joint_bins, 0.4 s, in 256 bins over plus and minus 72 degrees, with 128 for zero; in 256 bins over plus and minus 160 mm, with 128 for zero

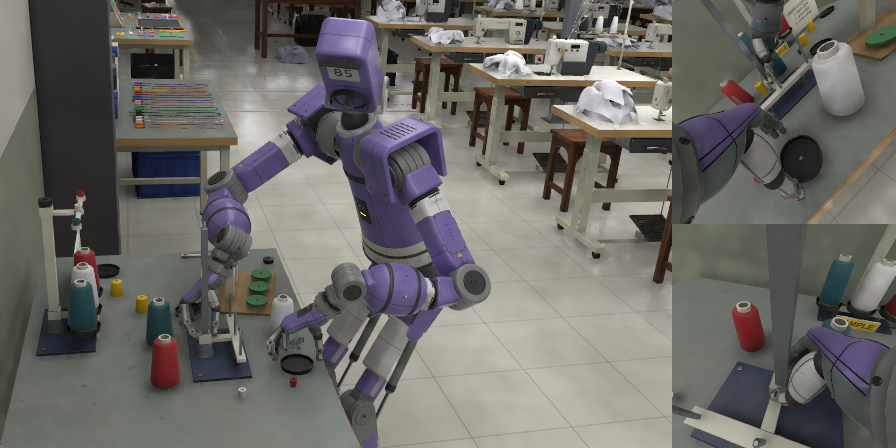R joints 84 12 -83 87 25 -68 111, 546 109 62, 4 48 -87, 93 -33 -14, 25, tips 15 23 125, 24 62 126, 6 64 126, -10 43 56. L joints 9 40 6 124 52 -67 -18, 380 259 39, 0 0 -100, -83 56 0, 84, tips 15 3 125, 24 -96 126, 6 -97 125, -10 -40 67. Torso joints 425. Base. Camera 1189 1596 985, -52 -77 -37, -84 53 6

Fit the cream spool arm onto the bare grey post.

128 128 128 128 128 128 128 91 128 124 128 128 134 128 128 134 128 128 127 130 126 125 124 126 124 133 126 192 128 124 128 128 132 128 129 134 128 128 128 128 128 128 128 128
